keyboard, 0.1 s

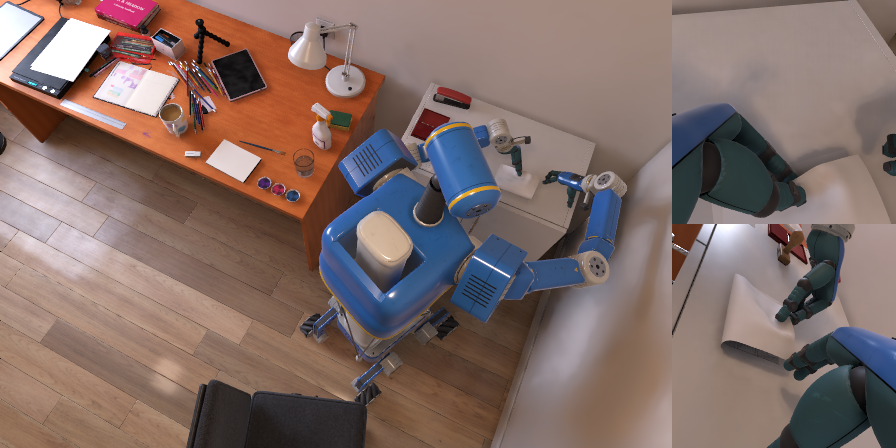R 780 1542 822, 1 100 1, -57 0 82, 96, tips 15 -12 123, 21 106 124, 4 106 125. L 666 1560 922, 36 67 -65, -38 -53 -76, 0, tips 15 -39 125, 16 -53 126, 6 -45 63. Base. Camera 2389, -1 91 41, 100 1 0

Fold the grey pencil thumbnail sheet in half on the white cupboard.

R> a19 r5 w4 i1 q3 l1 L> f4 w1
